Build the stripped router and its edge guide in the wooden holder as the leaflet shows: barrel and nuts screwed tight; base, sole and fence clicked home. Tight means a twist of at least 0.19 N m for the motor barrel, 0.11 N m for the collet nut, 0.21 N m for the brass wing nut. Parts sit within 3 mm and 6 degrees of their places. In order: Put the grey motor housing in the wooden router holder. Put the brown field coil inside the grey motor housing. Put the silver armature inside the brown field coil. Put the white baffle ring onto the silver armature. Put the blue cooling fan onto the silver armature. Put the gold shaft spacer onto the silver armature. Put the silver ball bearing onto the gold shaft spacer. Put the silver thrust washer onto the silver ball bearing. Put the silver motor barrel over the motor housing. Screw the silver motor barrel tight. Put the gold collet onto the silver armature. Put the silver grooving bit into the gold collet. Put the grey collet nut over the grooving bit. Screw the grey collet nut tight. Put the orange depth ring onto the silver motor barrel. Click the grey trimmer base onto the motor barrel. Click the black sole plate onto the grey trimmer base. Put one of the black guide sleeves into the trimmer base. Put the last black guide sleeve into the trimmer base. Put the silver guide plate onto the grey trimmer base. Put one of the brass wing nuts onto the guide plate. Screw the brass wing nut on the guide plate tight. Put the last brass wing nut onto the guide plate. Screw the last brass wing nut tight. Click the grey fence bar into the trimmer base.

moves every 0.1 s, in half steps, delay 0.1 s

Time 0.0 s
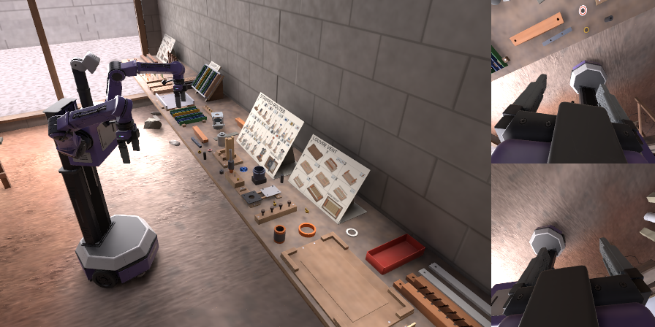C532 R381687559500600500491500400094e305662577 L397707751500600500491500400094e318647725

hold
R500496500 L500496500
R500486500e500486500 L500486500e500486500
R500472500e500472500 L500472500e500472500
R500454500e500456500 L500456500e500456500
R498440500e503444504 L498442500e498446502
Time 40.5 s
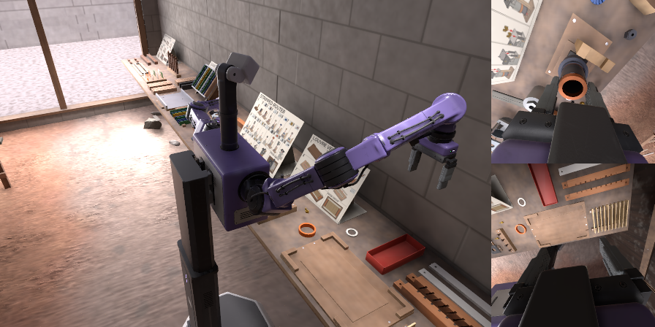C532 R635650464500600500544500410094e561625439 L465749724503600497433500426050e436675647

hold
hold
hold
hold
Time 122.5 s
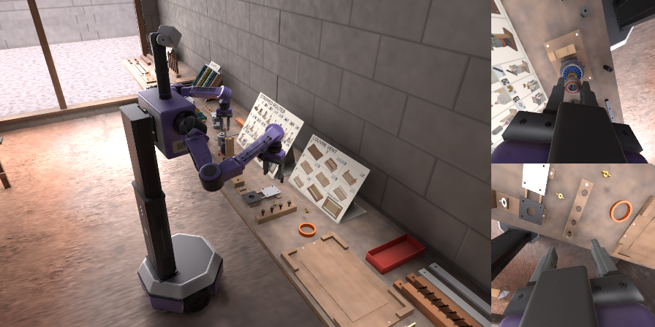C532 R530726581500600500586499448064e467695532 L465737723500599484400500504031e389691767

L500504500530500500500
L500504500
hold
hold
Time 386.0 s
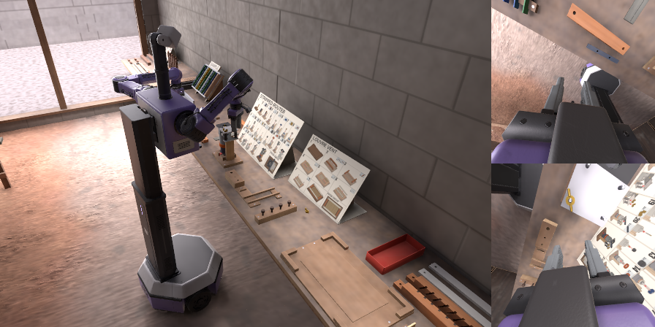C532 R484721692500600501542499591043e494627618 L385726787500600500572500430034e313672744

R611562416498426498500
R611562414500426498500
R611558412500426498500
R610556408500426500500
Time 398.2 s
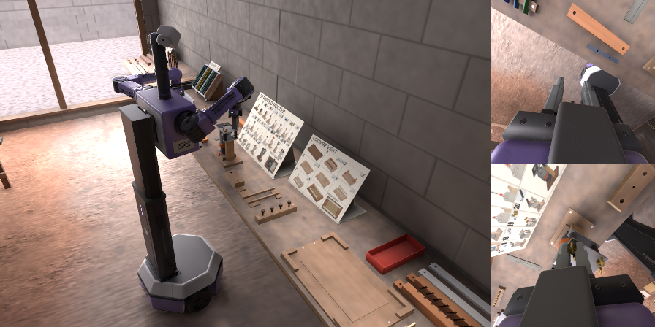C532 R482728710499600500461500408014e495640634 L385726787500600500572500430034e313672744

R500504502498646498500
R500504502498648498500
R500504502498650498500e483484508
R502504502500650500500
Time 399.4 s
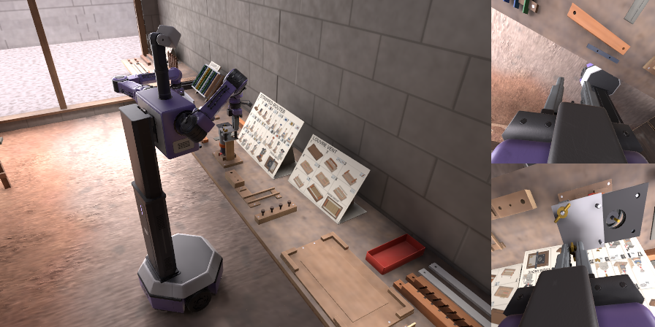C532 R482728710499600500457500590014e487632636 L385726787500600500572500430034e313671744

R502504498498650498500
R502504498498650498500
R502504498498648498500e460478516
R502504498498638500500
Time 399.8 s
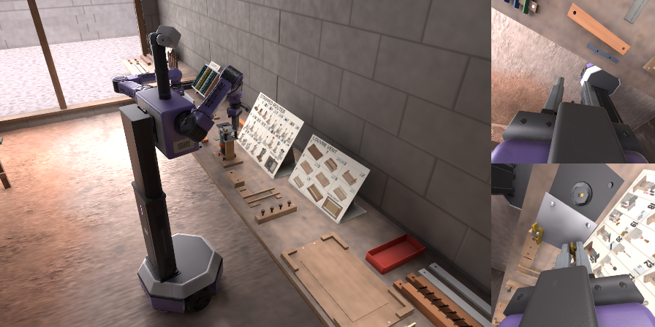C532 R482728710500600500536500593014e482629638 L385726787500600500572500430034e313672744

R502504498498622500500
R500502498500586500500
hold
hold
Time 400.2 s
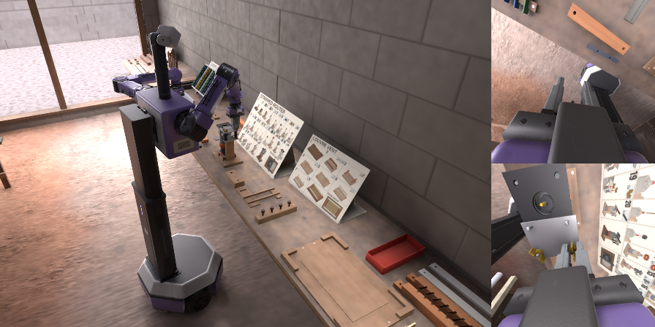C532 R482728710500600500586500551014e477626640 L385726787500600500572500430034e313671744

hold
hold
hold
R502502498498500500529
R502502498498494500500
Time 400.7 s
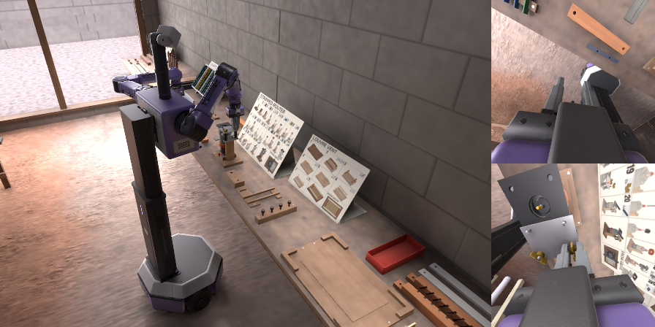C532 R482728710500600500590500543014e476626640 L385726787500600500572500430034e313671744

R502502500500468500500
R500500500500434500500e515508494
R500500500500398500500
R500500500500372500500
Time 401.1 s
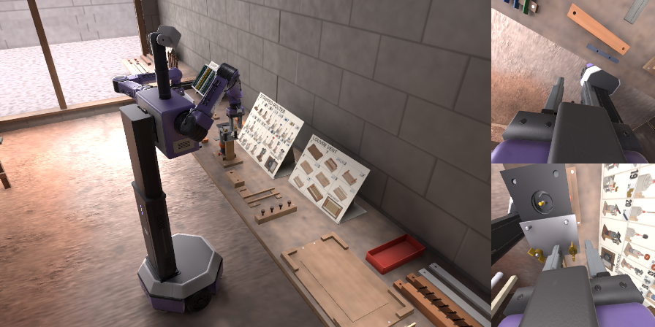C532 R482728710500600500584500555043e478627640 L385726787500600500572500430034e313672744

R500500500500358500500e537518487
R500500500500352502500
R500500500500350502500
R500500500500350502500e531520490
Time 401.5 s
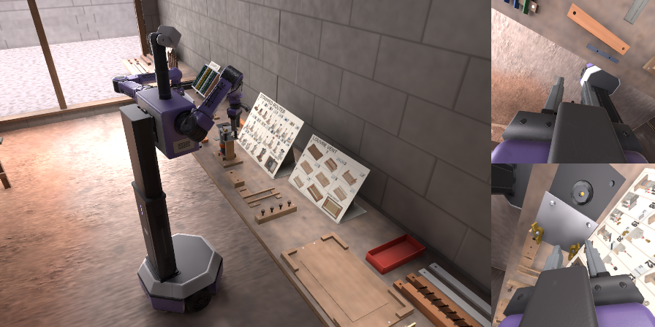C532 R482728709500600499526501596043e483630638 L385726787500600500572500430034e313672744

R500500500502350500500
R500498500502350500500
R500500500502350500500
R502500500500350500500e521518493
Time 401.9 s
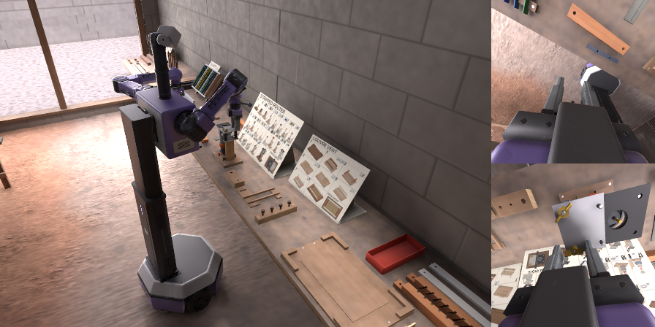C532 R482728710500600500447500585043e488633636 L385726787500600500572500430034e313671744

R500500500500350500500
R500498500500350500500
R500500500500350502500
R500500500500348502500e516518496
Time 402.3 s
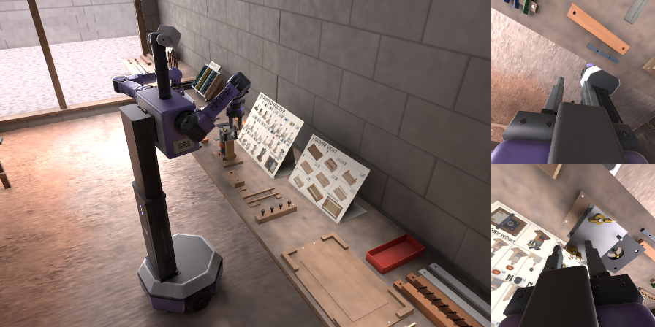C532 R482728710500600500404500530043e491636635 L385726787500600500572500430034e313671744

R500500500500350502500
R500500500500350500500
R500500500500350500500
R500500500500348500500
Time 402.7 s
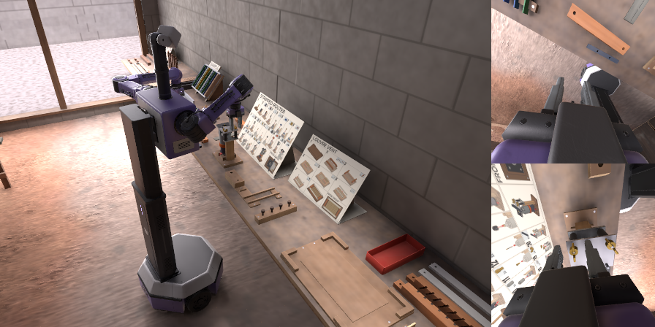C532 R482728710500600500419499442043e494639634 L385726787500600500572500430034e313672744

R500500500500348502500e510510497
R500498500500352502500
R500500500500362500500
R500500500500380500500
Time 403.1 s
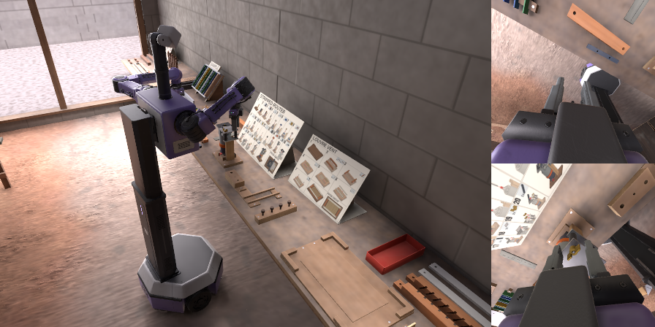C532 R482728710500600500478500402043e496640634 L385726787500600500572500430034e313671744

R500500500500416500500
hold
hold
R500500500500494500500
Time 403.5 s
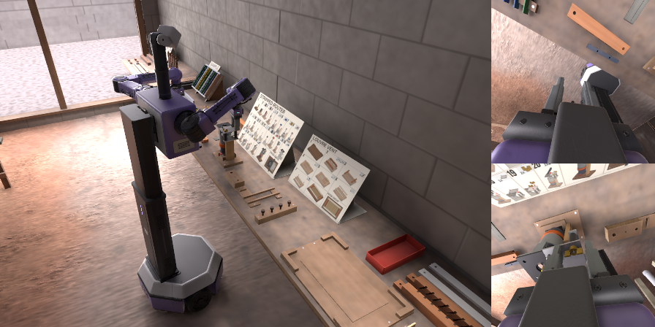C532 R482728710500600500540500408043e497642633 L385726787500600500572500430034e313671744

hold
hold
R500500498500500500460
R500500498500500500460
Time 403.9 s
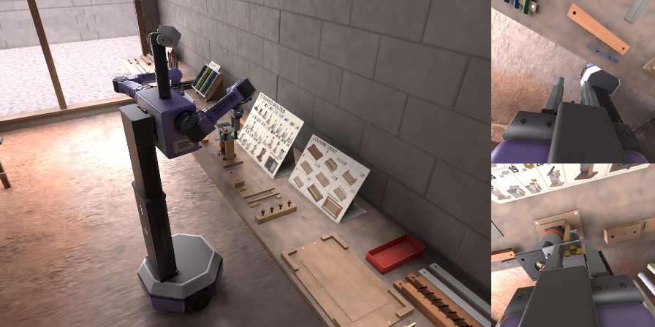C532 R482728710500600500542500409043e497642634 L385726787500600500572500430034e313671744

R500500498500500500466
R500500500500506500500
R500500500500534500500
R500500500500568500500
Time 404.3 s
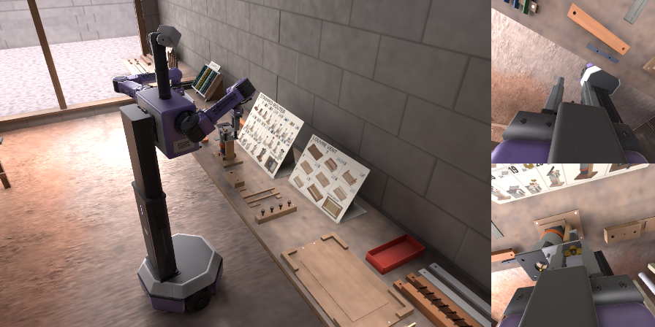C532 R482728710500600500541500409031e497642633 L385726787500600500572500430034e313671744

R500500500500604500500e492490501
R500500500500628500500
R500500500500642500500
R500500500500648498500
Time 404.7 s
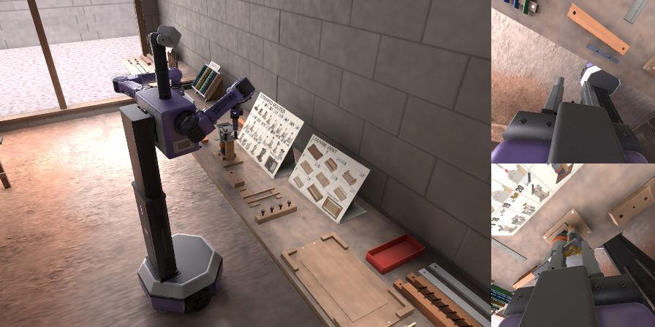C532 R482728710499600500487500401031e496641634 L385726787500600500572500430034e313671744

R500500500500650498500e486484504
R500500500500650498500
R500500500500650500500
R500500500500650500500e483482506
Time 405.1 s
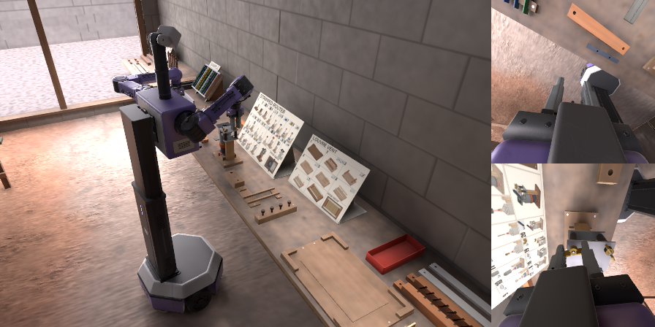C532 R482728710499600500419500441031e494639634 L385726787500600500572500430034e313672744

R500500500498650500500
R500500500498652498500
R500500500498652500500
R500500500498652500500
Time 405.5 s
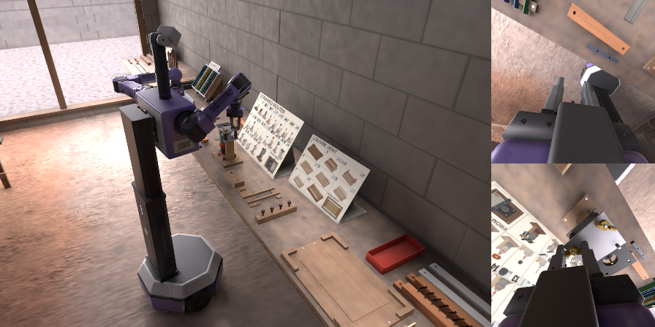C532 R482728710500600500402500519031e492636635 L385726787500600500572500430034e313672744

R502500500498650500500e475480510
R500500500498650500500
R500500500498650500500
R500500500498652498500
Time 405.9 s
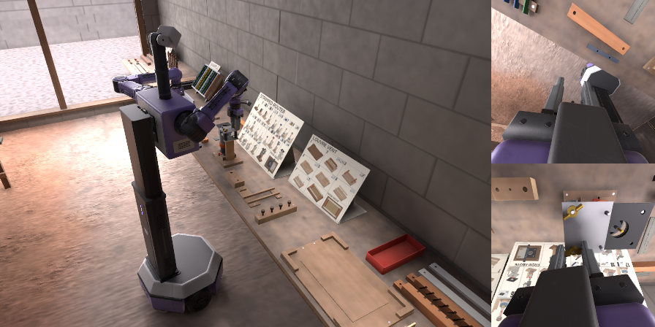C532 R482728710499600500438499579031e489634636 L385726787500600500572500430034e313672744

R502500500498652498500
R502500500498652500500e465478513
R502500500498650500500
R500500500498648500500
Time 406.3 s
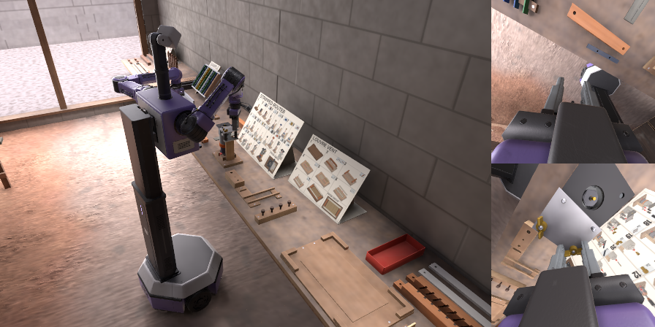C532 R482728710499600500526500596031e484631638 L385726787500600500572500430034e313672744

R500500498498638500500
R500500498498620500500
R502500498498584500500
hold
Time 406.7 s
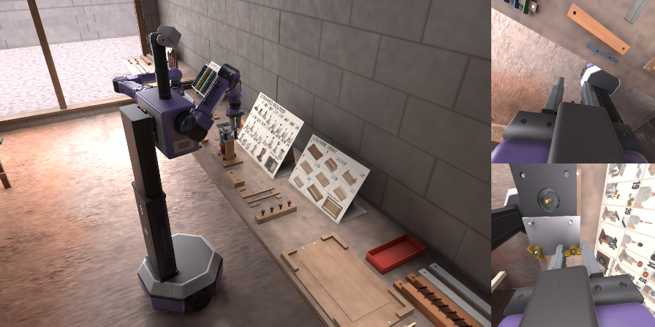C532 R482728710500600500580500560031e479627640 L385726787500600500572500430034e313672744

hold
hold
hold
hold
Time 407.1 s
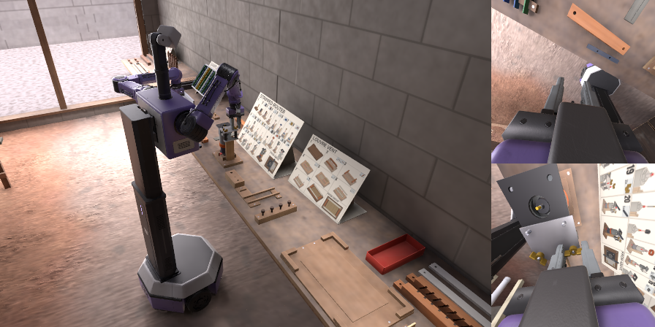C532 R482728710500600500590500543031e477627640 L385726787500600500572500430034e313672744

R500500498498500500512
R500500498498494500500
R500500498498466500500
R500500500500432500500e514508496
R500500500500398500500
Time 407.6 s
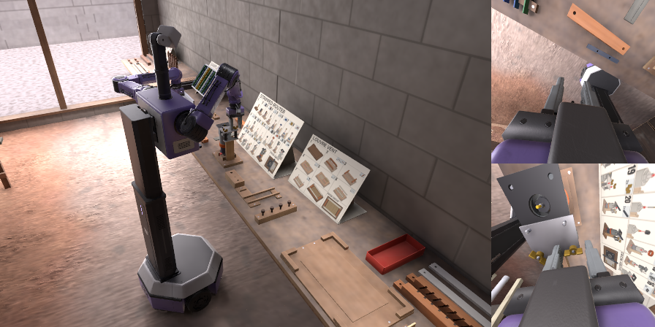C532 R482728710500600500588500547043e478627640 L385726787500600500572500430034e313672744

R500500500500374500500
R500500500500358500500
R500498500500352500500e535520489
R500500500500350500500
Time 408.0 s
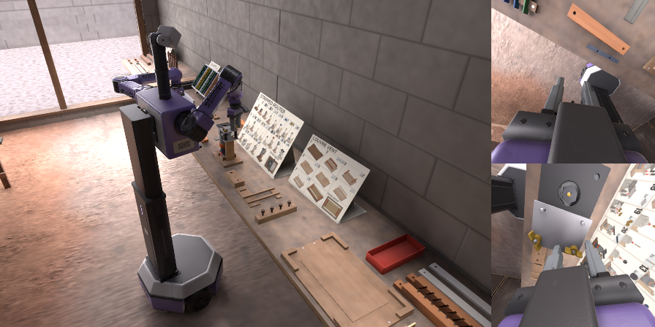C532 R482728710500600500545500589043e482629638 L385726787500600500572500430034e313672744

R502500500500350500500
R500500500500350502500e529520490
R500500500500350502500
R500500500500350502500
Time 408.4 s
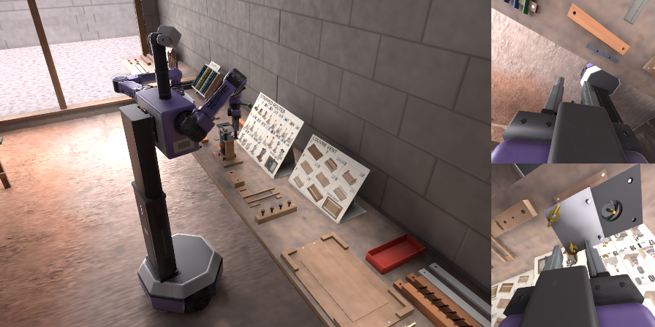C532 R482728710500600499466500594043e487633637 L385726787500600500572500430034e313672744

R500500500500350500500
R502500500502350500500e519516491
R500500500502350500500
R500500498500350500500
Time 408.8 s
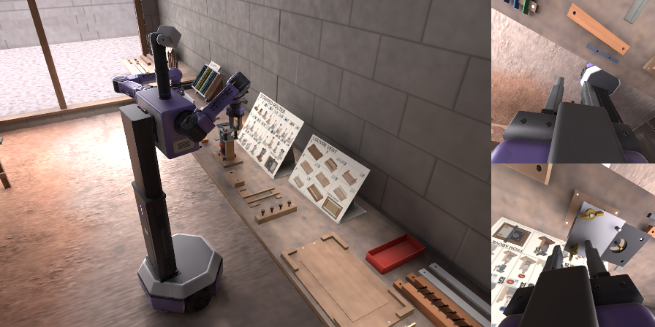C532 R482728710500600499412500548043e491636636 L385726787500600500572500430034e313671744

R500500498500348502500
R500500500500348502500e513514494
R502500500500350502500
R500500500500350500500
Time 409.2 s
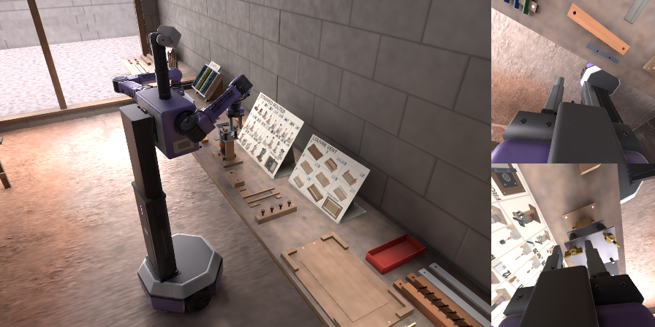C532 R482728710500600500409500459043e494638634 L385726787500600500572500430034e313672744

R500500500500350500500
R500500500500350500500
R500500500500352500500
R500500500500362500500e506506497
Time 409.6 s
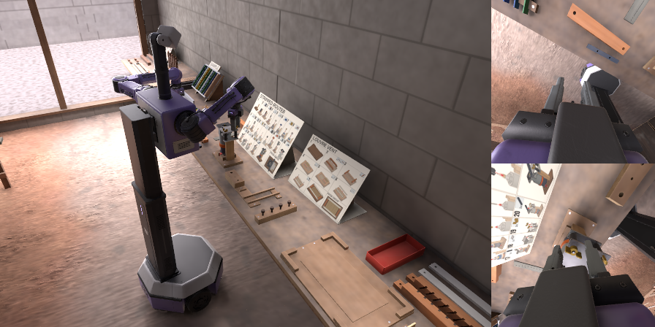C532 R482728710500600500468500405043e496641634 L385726787500600500572500430034e313672744

R500500498500378502500
R500498500500416500500
hold
R500500500500480500500
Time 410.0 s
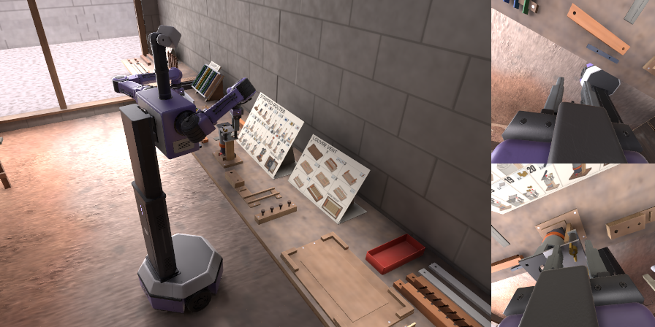C532 R482728710500600500535500406043e497642633 L385726787500600500572500430034e313672744

hold
hold
hold
R500500498500502500460
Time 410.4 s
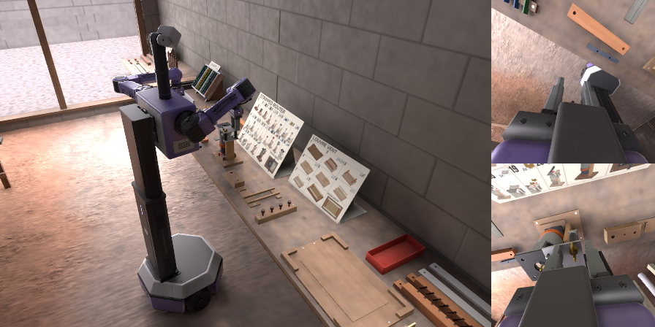C532 R482728710500600500543500410043e497642633 L385726787500600500572500430034e313672744

R500500498500502500460
R500500500500502500463
R502500500500506500500
R502500500500534500500
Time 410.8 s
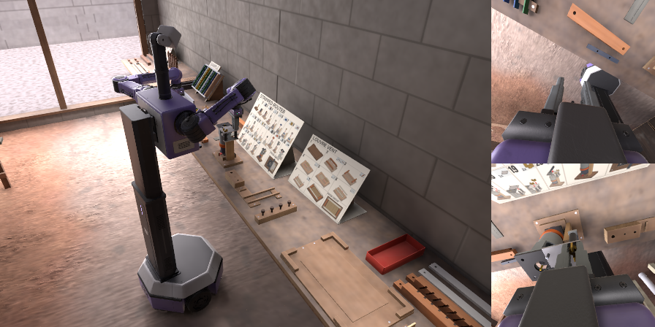C532 R482728710500600500542500409014e497642633 L385726787500600500572500430034e313672744

R502500500500568500500
R500500500500604500500
R500500500500628500500e490488503
R500500500500642498500
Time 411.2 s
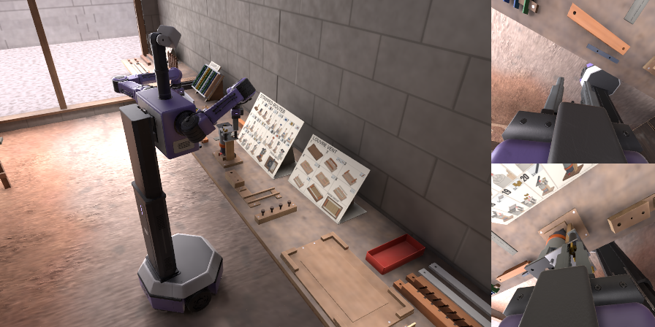C532 R482728710499600500506500400014e497642634 L385726787500600500572500430034e313672744

R500500500500648498500
R502500500500650498500
R502500500500650500500e488486504
R502500500500650500500
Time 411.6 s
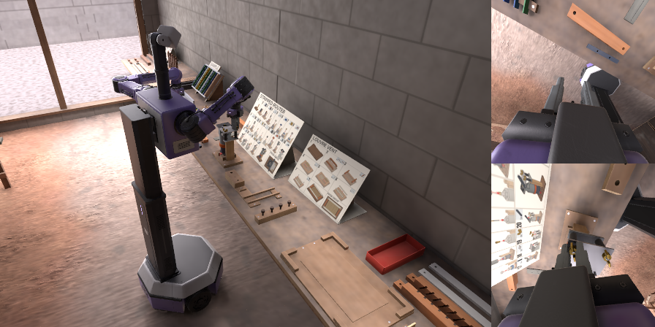C532 R482728710500600500441500420014e495640634 L385726787500600500572500430034e313672744

R500500500500650500500
R500500500500650498500
R500500500498650498500e481482507
R502500500498650500500
